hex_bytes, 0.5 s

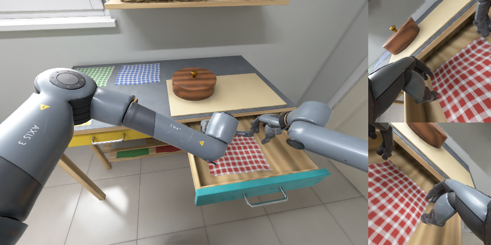R 313 477 400, 0 100 -1, -22 1 97, 43, tips 17 17 123, 26 77 124, 6 77 124, -13 40 67. L 109 484 384, 0 100 2, 9 2 -100, 43, tips 17 -17 124, 26 -77 125, 6 -77 125, -13 -40 66. Base. Head 0 45. Camera 1219, 0 71 71, 100 0 0

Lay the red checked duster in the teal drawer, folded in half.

8047F19DF80580381B8CD8008008008008008008008008008008008007F182A9AE7D57FE8008AB800800800800800800800800800800800800800800800800800
